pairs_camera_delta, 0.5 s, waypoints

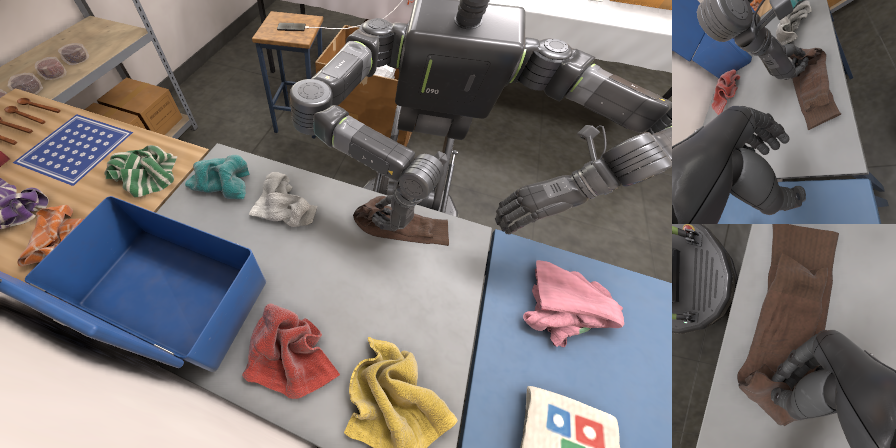R 122 -42 845, -57 -9 82, 47 78 41, 1, tips 15 39 124, 21 54 125, 4 55 126, -13 49 122, -27 50 109. L 410 -14 708, 0 55 84, 100 -1 1, 55, tips 14 -12 125, 21 -82 125, 4 -82 126, -13 -82 122, -28 -85 109. Base. Camera 1514, 0 -54 -84

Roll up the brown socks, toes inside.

R: position x=+2 y=+7 z=+7 rotation rx=+0.0 ry=-0.2 rz=-0.2 grip=-1 thumb thumb_x=+1 thumb_y=+9 thumb_z=-3 index index_x=-1 index_y=-6 index_z=-2 middle middle_x=+0 middle_y=-3 middle_z=-1 ring ring_x=+0 ring_y=+1 ring_z=+0 little little_x=+0 little_y=+0 little_z=+0 | L: position x=+0 y=+0 z=+0 rotation rx=+0.0 ry=+0.1 rz=+0.0 grip=+1 thumb thumb_x=+0 thumb_y=+0 thumb_z=+0 index index_x=+0 index_y=+0 index_z=+0 middle middle_x=+0 middle_y=+0 middle_z=+0 ring ring_x=+0 ring_y=-1 ring_z=+0 little little_x=+0 little_y=+0 little_z=+0 | base forward=+0 left=+0 turn_left=+0.0
